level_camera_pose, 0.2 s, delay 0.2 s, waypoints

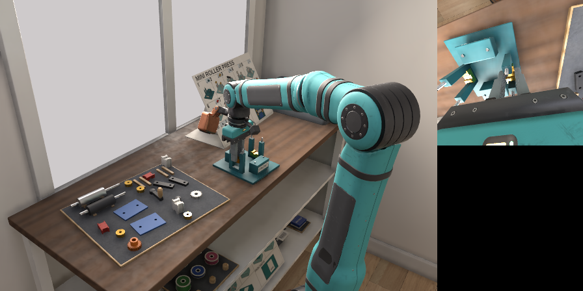R 73 671 1173, 1 100 0, -65 0 -76, 21. Camera 740, 1 47 88, 100 -2 0
R518668543501600500435500424021

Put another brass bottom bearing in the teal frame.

R518675543500600500436500423000
